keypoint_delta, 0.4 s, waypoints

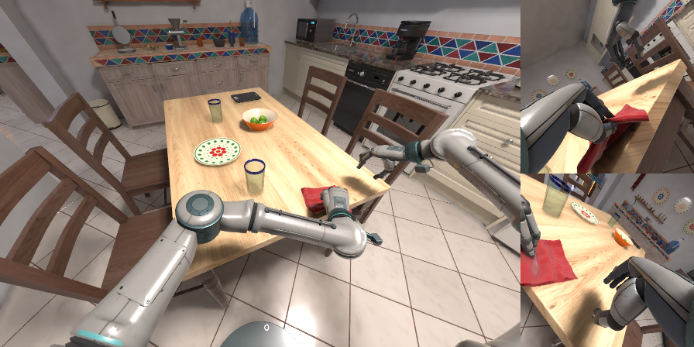R 402 435 476, -11 99 12, -65 -16 74, 50, tips 15 15 122, 21 80 123, 4 80 123, -13 80 120, -28 82 106. L 259 492 379, 12 83 55, -17 56 -81, 0, tips 15 -38 123, 21 -52 120, 4 -49 124, -13 -48 119, -27 -49 106. Camera 539, 0 69 73, 100 0 0

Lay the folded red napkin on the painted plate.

R500500500497500503503501496t500499500i500500500r500500500l500500500 L501500499499503496501498504t502484494i499506498m501505498r500500500l500499501
